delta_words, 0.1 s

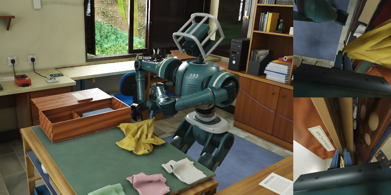R -97 747 1777, -42 4 -91, 3 100 2, 12. L 60 720 1719, -15 98 12, -80 -5 -60, 4. Base. Camera 764, 1 32 95, 100 -3 0

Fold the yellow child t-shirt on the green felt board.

R left 13 up 7 near 11 tipaway 0 close 6 L right 14 up 3 away 11 tipaway 2 cw 2 tipright 2 close 4 B493500500
